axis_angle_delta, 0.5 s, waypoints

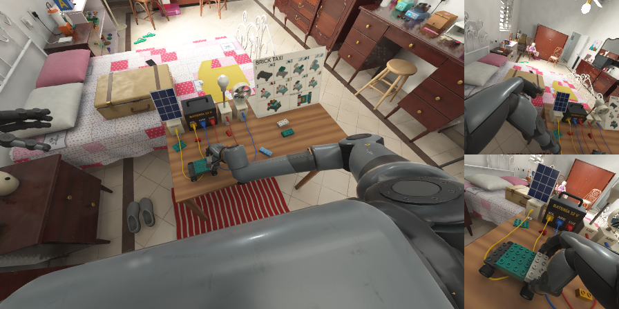R 468 -1 60, -3 30 -95, 99 11 0, 57, tips 17 10 124, 27 84 125, 6 84 124, -14 42 57. L 467 389 395, 24 -77 -59, -95 -30 1, 96, tips 17 13 122, 29 -106 123, 6 -107 125, -18 -107 121. Camera 115 -15 708, 49 -11 -86, -22 -97 0

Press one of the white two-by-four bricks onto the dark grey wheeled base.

right position: -0.2 0.0 -0.4; rotation: 0.03 0.02 1.00 0.2; gripper: 4.2; thumb: 0.5 4.5 -1.3; index: -0.2 -2.4 -0.4; middle: 0.0 -2.3 -0.6; ring: 0.0 -0.1 0.0
left position: 0.0 0.0 0.0; thumb: 0.0 0.0 0.0; middle: 0.0 0.0 0.0; ring: 0.0 0.0 0.0
